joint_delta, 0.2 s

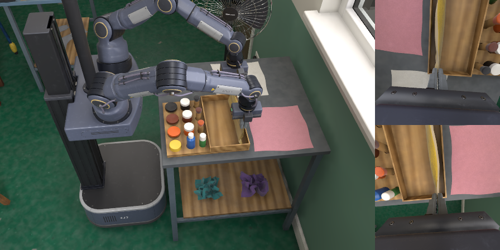R joints 19 49 20 71 -34 64 -79, 583 -277 126, 0 8 -100, 100 -1 0, 2. L joints -32 67 -17 58 2 63 -67, 579 -54 126, 0 -9 -100, -100 1 0, 2. Torso joints 552. Base. Camera 274 -1202 1238, 6 65 -76, 99 -10 -1

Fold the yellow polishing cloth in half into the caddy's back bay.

R509492495540495469509501 L494494501542499466504501 B500500500
